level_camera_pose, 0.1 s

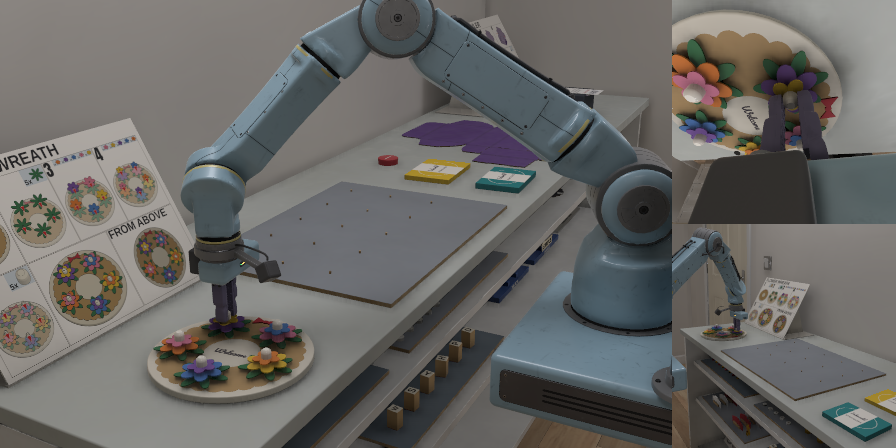R -176 518 1080, -1 100 0, 41 0 91, 13. Base. Camera 563, -1 34 94, 100 3 0
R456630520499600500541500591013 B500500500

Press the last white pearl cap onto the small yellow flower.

R456629520499600500541500591023
